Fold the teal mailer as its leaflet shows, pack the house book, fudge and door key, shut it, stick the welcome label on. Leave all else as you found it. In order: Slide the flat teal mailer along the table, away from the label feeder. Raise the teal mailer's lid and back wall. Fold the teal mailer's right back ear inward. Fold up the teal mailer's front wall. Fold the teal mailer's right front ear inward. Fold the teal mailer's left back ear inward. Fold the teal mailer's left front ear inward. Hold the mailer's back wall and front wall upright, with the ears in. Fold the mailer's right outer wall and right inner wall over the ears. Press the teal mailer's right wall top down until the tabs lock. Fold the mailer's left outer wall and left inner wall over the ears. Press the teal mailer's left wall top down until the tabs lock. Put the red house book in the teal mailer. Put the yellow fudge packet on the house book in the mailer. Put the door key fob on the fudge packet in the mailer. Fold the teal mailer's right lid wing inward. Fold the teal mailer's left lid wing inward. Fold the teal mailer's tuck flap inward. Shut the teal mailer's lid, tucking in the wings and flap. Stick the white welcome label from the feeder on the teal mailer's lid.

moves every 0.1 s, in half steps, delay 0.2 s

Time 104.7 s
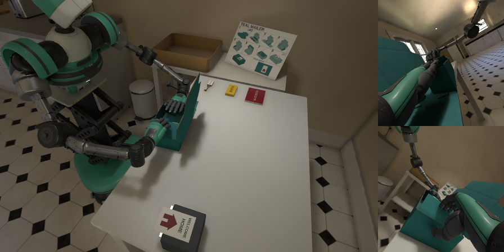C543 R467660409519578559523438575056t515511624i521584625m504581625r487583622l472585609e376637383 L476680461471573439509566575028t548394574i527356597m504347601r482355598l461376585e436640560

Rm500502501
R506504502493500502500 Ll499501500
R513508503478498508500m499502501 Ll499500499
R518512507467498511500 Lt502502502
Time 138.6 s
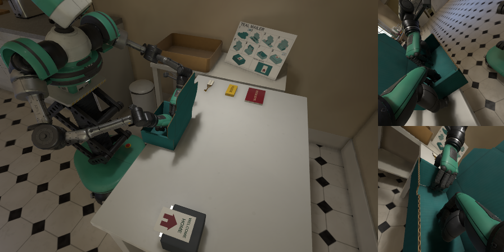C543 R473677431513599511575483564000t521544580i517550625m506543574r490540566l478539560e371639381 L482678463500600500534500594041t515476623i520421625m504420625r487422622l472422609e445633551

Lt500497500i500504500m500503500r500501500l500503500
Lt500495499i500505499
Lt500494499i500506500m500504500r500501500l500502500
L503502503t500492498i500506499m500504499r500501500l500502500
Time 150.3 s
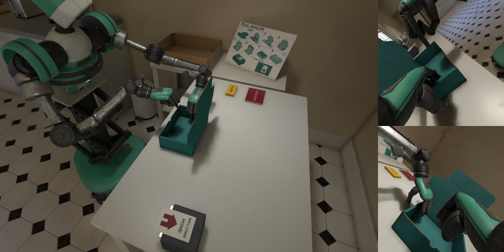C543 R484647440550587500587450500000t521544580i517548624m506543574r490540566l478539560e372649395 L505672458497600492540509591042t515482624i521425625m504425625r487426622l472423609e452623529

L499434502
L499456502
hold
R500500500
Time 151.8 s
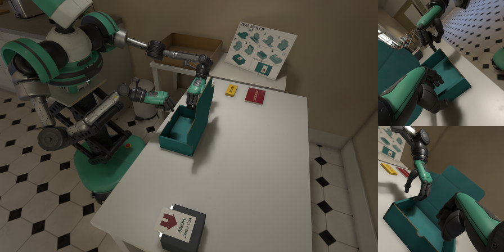C543 R480645431550587500587450500000t521544580i517548624m506543574r490540566l478539560e367647388 L505659458496600492540509591040t515481624i521426625m504426625r488426622l472423609e454619532

R467510433492468519500 L496484551503470500500
R464508428492466522500 L493482555503468500500
R463506422494466523500 L493482552503468500500
R464506418494466523500 L493482552502468501500
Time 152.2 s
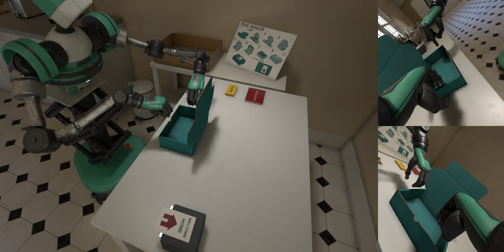C543 R475648422541591504590459516000t521544580i517548624m506543574r490540566l478539560e363641379 L504657465498600493526507596040t515481624i521426625m504426625r488426622l472423609e453622542

R464504415493466520500 L493484552502470501500
R466502414493464520500 L493482552502470501500e480490567
R464500412494464523500 L493482549504468501500
R464498412494466523500 L491482548504468501500
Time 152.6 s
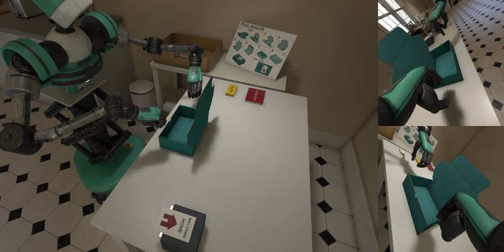C543 R467649406526596506588474540000t521544580i517548624m506543574r490540566l478539560e356628369 L503653476499600494504506600040t515481624i521426625m504426625r488426622l472423609e449623556

R460498414495474519500 L493482546502470501500
R456500416496484515500 L493482546502470501500
R444502417499500507500 L491482545503468500500
R436504418500516500500 L492482543503468500500
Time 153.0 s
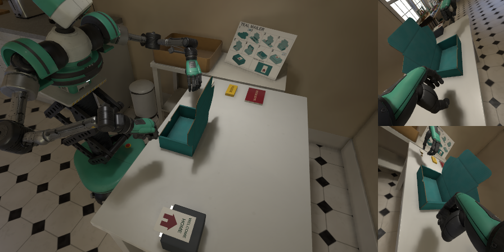C543 R459649388510599506580488558000t521544580i517548624m506543574r490540566l478539560e355622365 L502649486500600495482504598040t515481624i521426625m504426625r488426622l472423609e444620569

R429506417501526496500 L492482543503468500500
R429506414501528496500 L494480542504470501500
R439506423503524497500 L493486533502474501500
R452504439501518498500 L497488526502480501500
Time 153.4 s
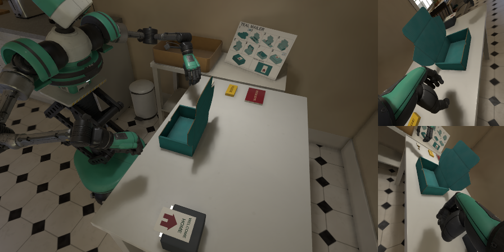C543 R446650370511599506587487548000t521544580i517548624m506543574r490540566l478539560e341617362 L500646495501600497460503592040t515481624i521426625m504426625r488426622l472423609e439616579

R462502449501514498500 L498492522502484501500
R463502451501512498500 L497490519502484501500
R462502449501514498500 L496492520503484500500
R460502448500514497500 L496490520501486498500
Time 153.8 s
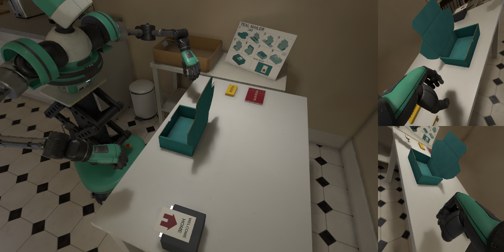C543 R436651358514599505592485537000t521544580i517548624m506543574r490540566l478539560e328607361 L499643500500600499448501585040t515481624i521426625m504426625r488426622l472423609e436613584

R460502448500514497500 L496490520501486498500
R462502449501512498500 L497490519502484501500
R474500465501510498500 L498494512502488501500
R487500484
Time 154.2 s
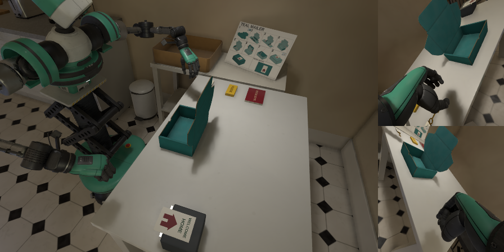C543 R428651347516599504595483528000t521544580i517548624m506543574r490540566l478539560e321596362 L498641504501600500439501579040t515481624i521426625m504426625r488426622l472423609e433609588

hold
hold
hold
hold
hold
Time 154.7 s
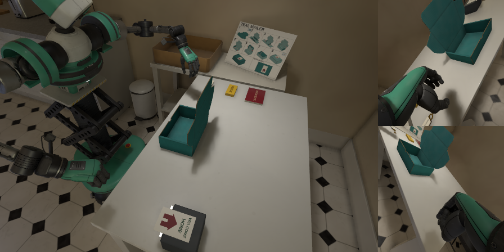C543 R426651344517598504595483525000t521544580i517548624m506543574r490540566l478539560e319591363 L498641505500600500436500577040t515481624i521426625m504426625r488426622l472423609e432608589

R500500503
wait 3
Lt500501500i500498500
Lt499511502i501486500m500493501r499497500
Lt498529499i500471496m500475498r499486500l499493499
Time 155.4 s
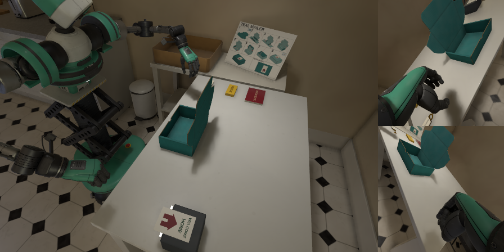C543 R426651344517598504595483525000t521544580i517548624m506543574r490540566l478539560e319591363 L498641505500600500436500577040t515481624i521426625m504426625r488426622l472423609e432608588

Lt499543490i500455487m500457491r499464494l499479495
Lt499540484i500460483m500460487r500454487l497467488
Lt501528483i500475486m500470486r501466487l496462476
Lt501513489m500485490r501478488l499475480
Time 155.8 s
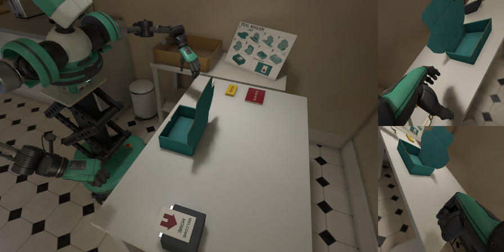C543 R426651344517598504595483525000t521544580i517548624m506543574r490540566l478539560e319591363 L498641505500600500436500577096t514517621i521387618m504392621r487399619l471408607e432608588

Lr500490493l501488487
hold
B501501500
Ll499497497 B506503500
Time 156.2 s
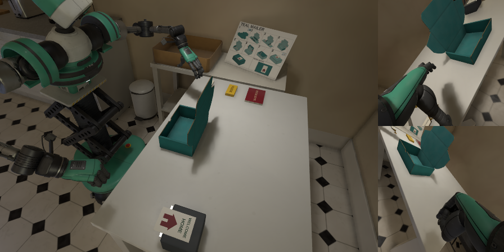C543 R426651344517598504595483525000t521544580i517548624m506543574r490540566l478539560e319591363 L498641505500600500436500577096t515536607i521370607m503370608r487370605l470378587e432608588

B513508500
B521513500
B528518501
B533521501
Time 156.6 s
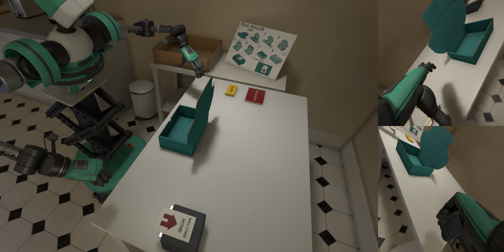C543 R429651344517598504595482525000t521544580i517548624m506543574r490540566l478539560e322590363 L501640505501600500436500577096t515536606i521370607m503370608r487369604l469375584e435608589

B537524501
B540525500
B541526500
L502500501 B540525501
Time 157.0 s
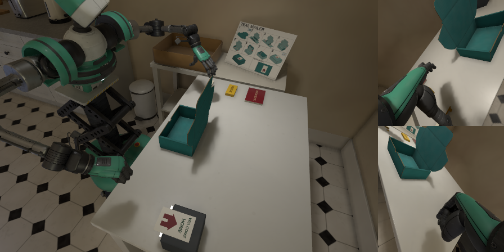C543 R446651348517598504595483525000t521544580i517548624m506543574r490540566l478539560e337591365 L518641509500600500436500577096t515536606i521370607m503370608r487369604l469375583e450608592

B537524501
B533521501
B528517500
B522513500
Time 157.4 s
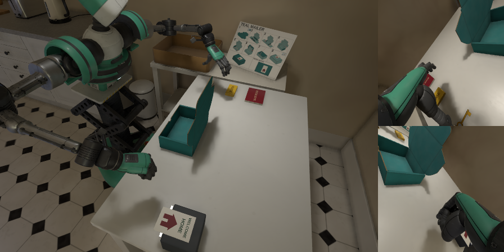C543 R465652351517599504595483525000t521544580i517548624m506543574r490540566l478539560e356591368 L537641512500600500436500577096t515536606i521370607m503370608r487369604l469375583e468608595

B514508500
B506504500
hold
hold
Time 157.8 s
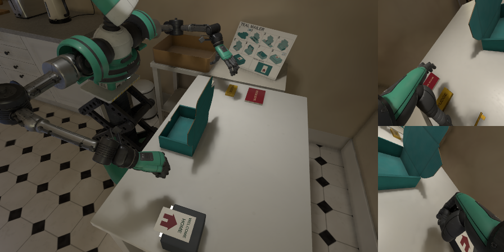C543 R475652352516599504595483525000t521544580i517548624m506543574r490540566l478539560e367591370 L547641513500600500436500577096t515536606i521370607m503370608r487369604l469375583e479608597

hold
hold
R503500500
hold
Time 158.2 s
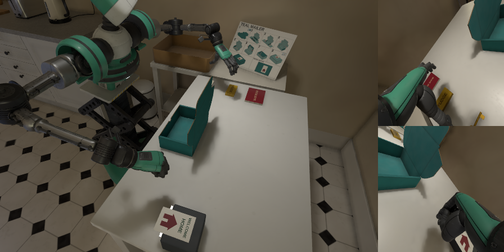C543 R474651352517598504595483525000t521544580i517548624m506543574r490540566l478539560e367591370 L546641513500600500436500577096t515536606i521370607m503370608r487369604l469375583e479608597

hold
hold
hold
hold
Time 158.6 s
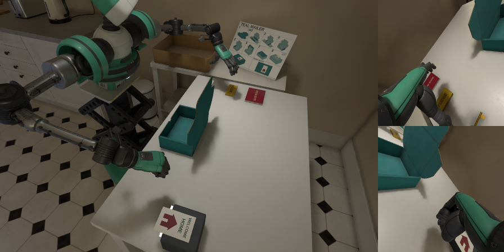C543 R474651352517598504595483525000t521544580i517548624m506543574r490540566l478539560e367591370 L546641514500600500436500577096t515536606i521370607m503370608r487369604l469375583e480608597

L505528478500484500500t500496505i500505505m501505505r500505505l501504505
L512554458498468499500
L521564450497460497500t500496504i500506505r500506505
L533554457498460496500t500496503i500505504m500504504r500505504l501504504
L548542465500466497500l501503503
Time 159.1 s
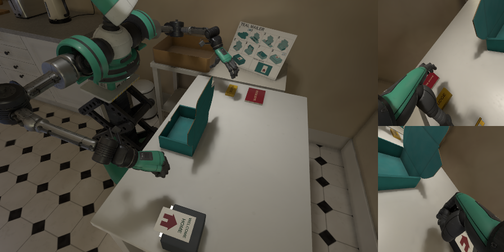C543 R474651352517598504595483525000t521544580i517548624m506543574r490540566l478539560e367591370 L547646510500600500428500570096t515533610i521374611m504374612r487373608l470378587e481612594

L558528471500476497500t500497502i500502501r500502501
L565514484498484499500t500497502i500504502m500502501
L566506496498492499500t500501499i500500499m500501500
L567502504498494499500t500499500i500502500m500502500
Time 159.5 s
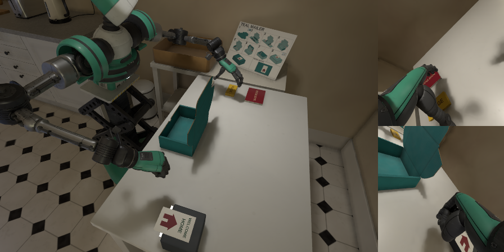C543 R474651352517598504595483525000t521544580i517548624m506543574r490540566l478539560e367591370 L556655502502600499414502551096t515529613i521379615m504377615r487377612l471381591e487620584

L567502504t500500499i500498499m500500499
L569504505500496497500m500499500
L572504508501496498500
L575502511500494500500
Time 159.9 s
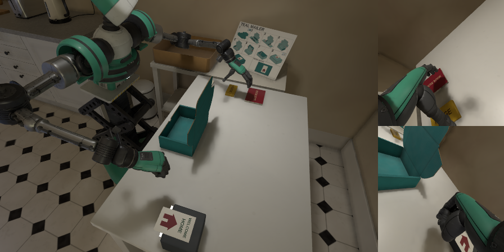C543 R474651352517598504595483525000t521544580i517548624m506543574r490540566l478539560e367591370 L570656502502600499412502547096t515527614i521380614m504379615r487378611l471382591e491622576

L579502512498494499500
L592504515498494499500
L601508517500492497500
L579514514500492497500
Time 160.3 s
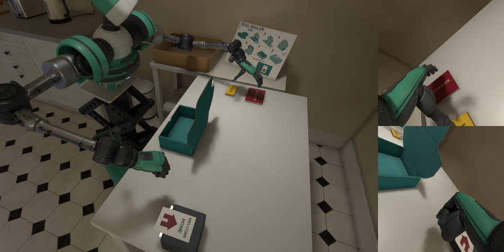C543 R474651352517598504595483525000t521544580i517548624m506543574r490540566l478539560e367591370 L585657504502600499410502543096t513527614i521379614m504378616r487378611l471382591e497621566

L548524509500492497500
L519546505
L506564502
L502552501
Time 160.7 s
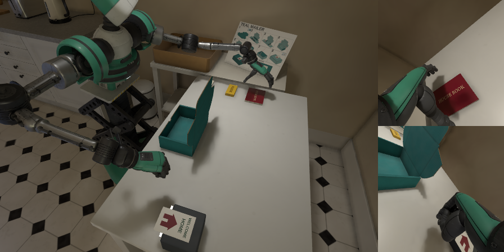C543 R475652352517599504595483525000t521544580i517548624m506543574r490540566l478539560e367591370 L601660507502600499408503539096t513527614i521379614m504378616r487378611l471382591e502617553

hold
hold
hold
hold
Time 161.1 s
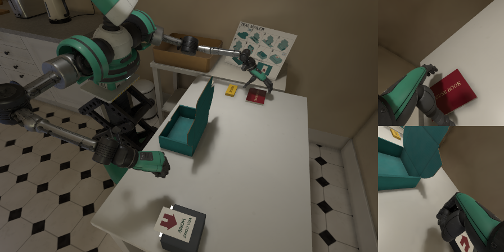C543 R474651352517599504595483525000t521544580i517548624m506543574r490540566l478539560e367591370 L602670507503600499408503538096t513527614i521379614m504378616r487378611l471382591e501620550

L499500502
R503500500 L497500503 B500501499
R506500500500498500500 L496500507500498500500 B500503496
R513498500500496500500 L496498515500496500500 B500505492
